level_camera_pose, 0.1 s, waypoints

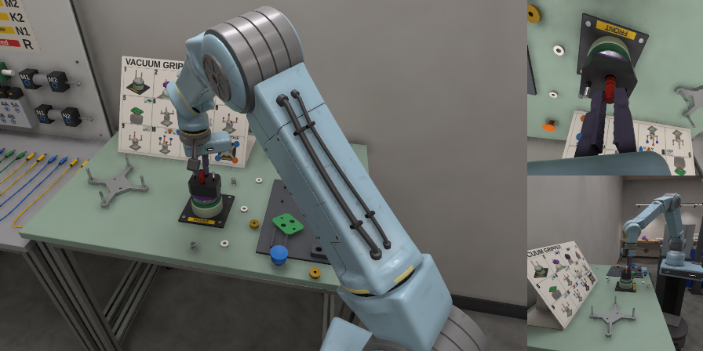R -146 505 652, -3 100 2, -95 -2 -32, 10. Base. Camera 651, 1 62 78, 100 -2 0
R463626413497600502405498468010 B500500500

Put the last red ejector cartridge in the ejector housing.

R463632413497600502406498467006
